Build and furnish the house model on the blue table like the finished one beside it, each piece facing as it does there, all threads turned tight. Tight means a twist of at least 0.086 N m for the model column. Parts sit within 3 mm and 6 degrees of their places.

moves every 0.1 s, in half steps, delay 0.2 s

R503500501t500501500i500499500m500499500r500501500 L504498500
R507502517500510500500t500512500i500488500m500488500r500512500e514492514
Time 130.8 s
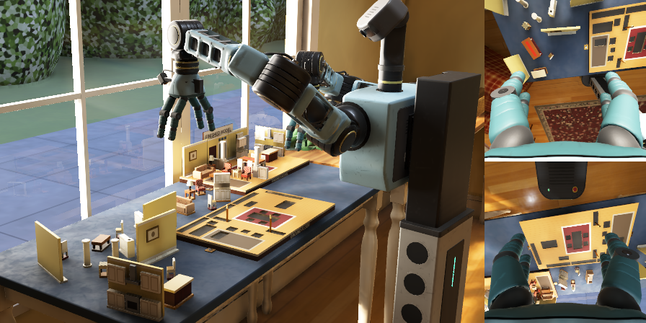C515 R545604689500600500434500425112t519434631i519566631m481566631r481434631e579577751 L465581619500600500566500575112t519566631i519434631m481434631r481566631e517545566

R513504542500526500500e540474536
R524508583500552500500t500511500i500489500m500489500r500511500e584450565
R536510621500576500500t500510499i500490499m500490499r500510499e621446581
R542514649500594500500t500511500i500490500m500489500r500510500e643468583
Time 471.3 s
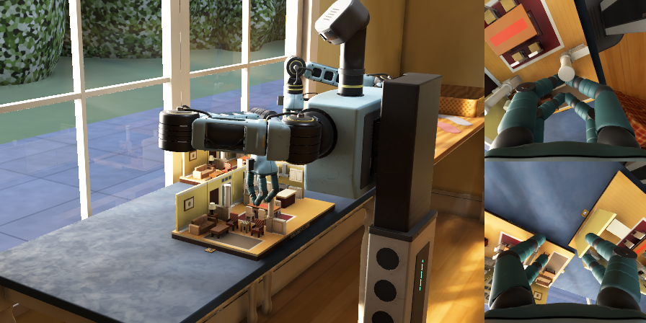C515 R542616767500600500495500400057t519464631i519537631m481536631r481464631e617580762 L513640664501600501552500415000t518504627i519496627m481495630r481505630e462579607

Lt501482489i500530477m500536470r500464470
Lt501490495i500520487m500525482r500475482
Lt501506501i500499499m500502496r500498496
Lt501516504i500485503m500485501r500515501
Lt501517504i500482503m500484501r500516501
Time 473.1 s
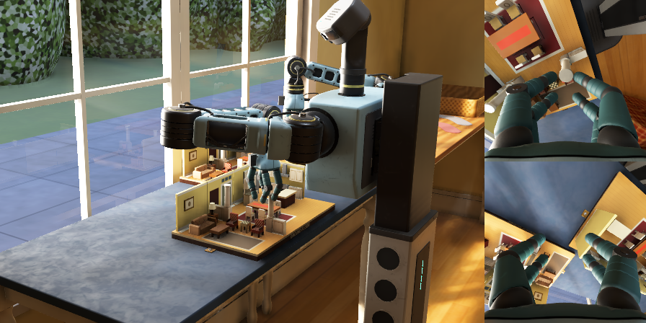C515 R542616768500600500495500400057t519464631i519537631m481536631r481464631e617580762 L514634665501600501553500415023t519519631i519481631m481481631r481519631e462575607

L429458447497396499500t500508500i500493500m500492500r500507500
L419468438497378499500t500515500i500485500m500485500r500514500
L416472435497372499500i500486500e515492386
L415476433498370501500e523492385
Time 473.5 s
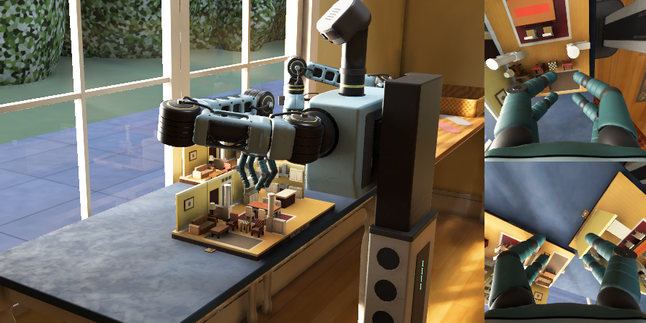C515 R542616768500600500495500400057t519464631i519537631m481536631r481464631e617580762 L505626659501600501585500447028t519522631i519478631m481478631r481522631e462573592

L416476430496368501500e530492391
L417476428496368501500
L417476428496368501500
L419478427498370501500
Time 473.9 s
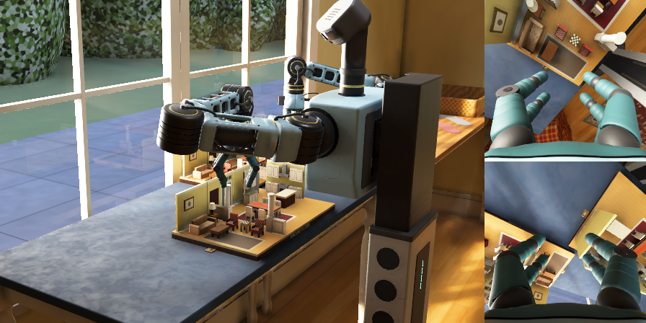C515 R542616768500600500495500400057t519464631i519537631m481536631r481464631e617580762 L491621648501600501598499519051t519534631i519467631m481467631r481533631e467572573

L422478430498374501500
L431482435498386501500
L443484443498404501500
L457488457497428503500
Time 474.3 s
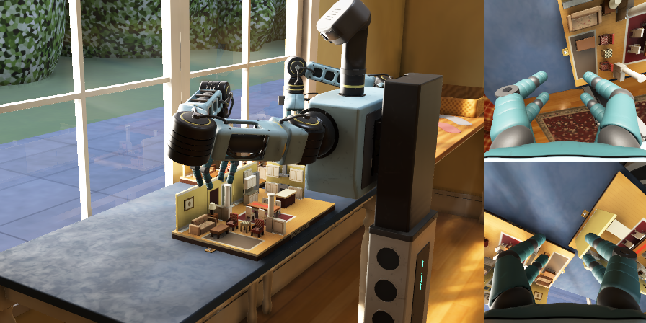C515 R542616768500600500495500400057t519464631i519537631m481536631r481464631e617580762 L478618637501600501560499580051t519534631i519466631m481466631r481533631e474574559

L471492471499450503500
L484494483499470503500
hold
L499498496498496501500
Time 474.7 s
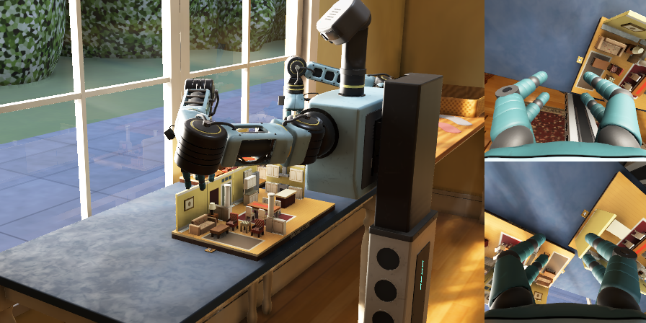C515 R542616768500600500495500400057t519464631i519537631m481536631r481464631e616580762 L471616630500600501523499597051t519534631i519466631m481466631r481533631e477576554

hold
hold
hold
L502500499
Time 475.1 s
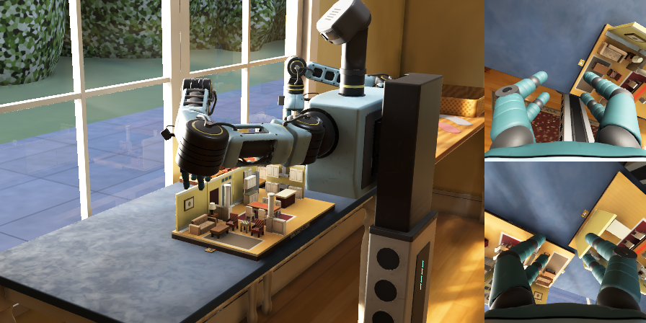C515 R542616768500600500495500400057t519464631i519537631m481536631r481464631e616580762 L470615629500600500520500598051t519534631i519466631m481466631r481533631e477575555

hold
L502502499
hold
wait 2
L519502514500510500500t500493500i500507500m500507500r500493500
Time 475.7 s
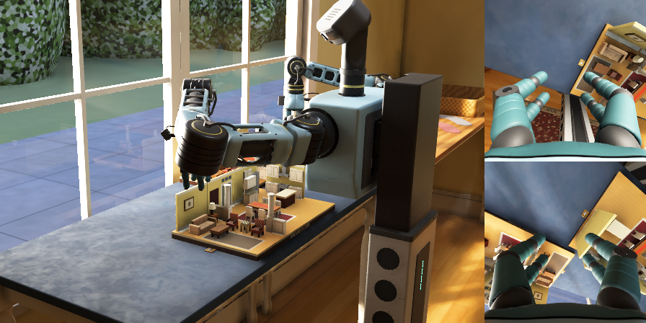C515 R542616768500600500495500400057t519464631i519537631m481536631r481464631e616580762 L470616629500600500520500598051t519534631i519466631m481466631r481533631e477576555

L537506533500520500500t500497500i500505500m500505500r500495500
L562512557500534500500t500487497i500521495m500521495r500480495e465478553
L582518577500546500500t500495500i500505500m500505500r500495500
L604522588500556500500i500504500m500504500r500497500
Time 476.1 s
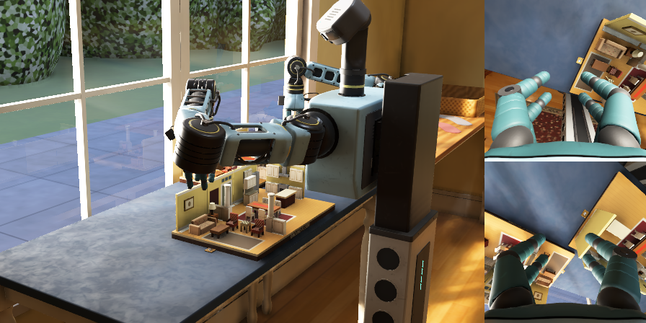C515 R542616768500600500495500400057t519464631i519537631m481536631r481464631e616580762 L475617634499600500529500596040t519528631i519473631m481473631r481527630e474574559

L619524593502564499500t500496500i500506499m500506499r500495500
L628524589501566497500t500485496i500522492m500522492r500479493
L632524583501566497500t500496499i500506499m500506499r500495499
L635526573501564497500t500503501i500493502m500493502r500506502e481482656
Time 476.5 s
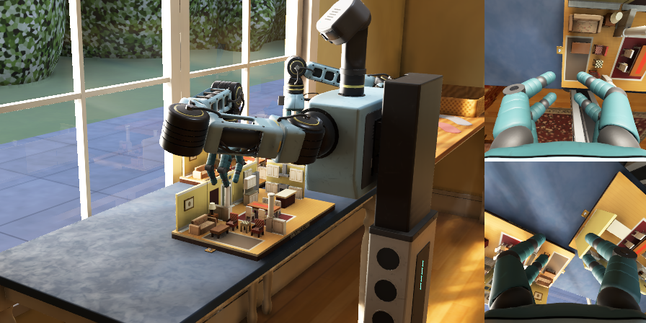C515 R542616768500600500495500400057t519464631i519537631m481536631r481464631e616580762 L492621649499600499559501581020t519520630i519484629m481484629r481517629e465570578

L629530565501560497500
L615532551503552497500
L593536538503542497500t500502501
L563536522504528499500
